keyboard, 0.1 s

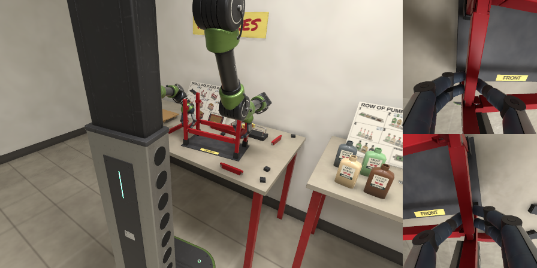R 236 601 1218, -12 99 -1, 85 10 -52, 11, tips 0 -16 146, 12 11 146, -12 12 145. L -70 622 1380, 8 98 -17, 88 -15 -44, 11, tips 0 14 145, 12 -14 145, -12 -14 145. Base. Camera 1477, 1 44 90, 100 -1 0

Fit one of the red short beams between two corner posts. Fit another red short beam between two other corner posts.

R> f2 w1 q1 x11 L> x11
